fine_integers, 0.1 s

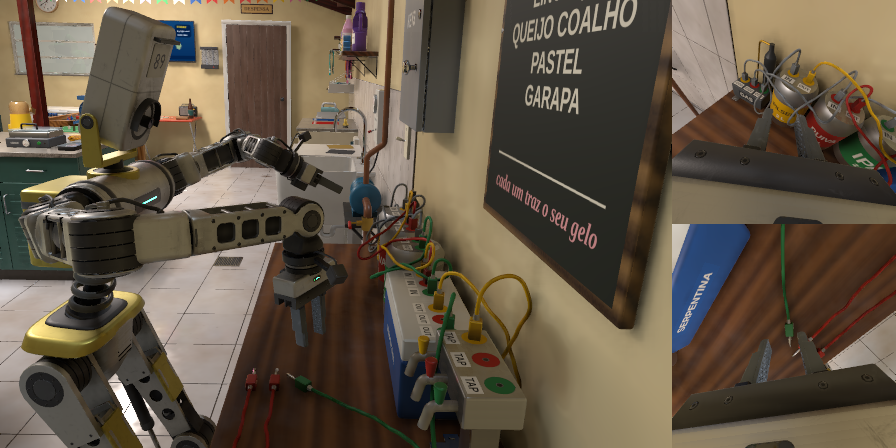R 498 -227 120, 9 3 -100, -49 -87 -7, 38. L 474 328 254, 77 42 -48, 49 -87 1, 32. Base. Camera 619 -1019 553, -10 95 -28, 99 11 2
49826,-22707,11982,-29815,7938,-1176,3764,47406,32819,25375,-24220,-6408,-14462,3165,0,0,0

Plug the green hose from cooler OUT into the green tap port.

48504,-22531,9784,-29397,8748,1206,3764,47415,32812,25365,-24220,-6408,-14457,3165,-1,-5,2
